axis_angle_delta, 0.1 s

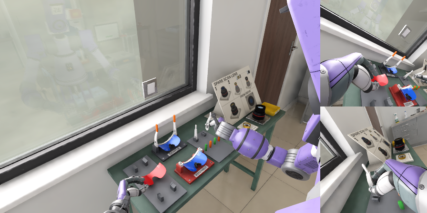R 529 -431 102, 82 -13 -56, -19 -98 -5, 0, tips 15 39 124, 24 54 126, 6 54 125, -10 41 59. L 536 82 116, -17 -89 -42, -98 19 0, 16, tips 15 -31 124, 23 -62 125, 6 -62 125, -10 -40 66. Base. Camera 137 398 759, 57 -64 -51, -77 -64 -6

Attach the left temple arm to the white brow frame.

right position: -2.8 3.0 1.9; rotation: 0.00 0.00 -1.00 1.5; gripper: 0.0; thumb: 0.2 2.1 -0.9; index: -0.3 -1.1 -0.4; middle: 0.0 -0.9 -0.5; ring: 0.0 0.1 -0.2
left position: 0.0 0.0 0.0; rotation: 0.97 0.18 0.16 0.1; gripper: 1.6; thumb: 0.0 0.0 0.0; middle: 0.0 0.0 0.0; ring: 0.0 0.0 0.0
base: 0.0 0.0 0.0
